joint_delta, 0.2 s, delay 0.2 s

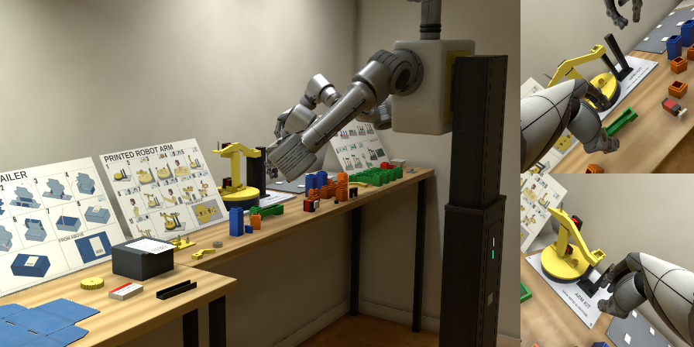R joints 48 33 -55 122 28 -89 66, 593 -27 225, 0 7 -100, 97 26 2, 22, tips 15 32 134, 26 70 136, 7 70 135, -11 44 71. L joints 22 54 -53 140 17 -80 61, 479 186 146, 0 0 -100, -97 26 0, 62, tips 12 -12 134, 25 -90 135, 7 -90 135, -11 -43 71. Torso joints 814. Base. Camera -758 2057 604, 57 -80 -20, -82 -58 0

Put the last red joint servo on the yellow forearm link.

R413639524604537579401500t500501500r500500500 L502315387430336373580501t500500500i500500500m500500500r500500500
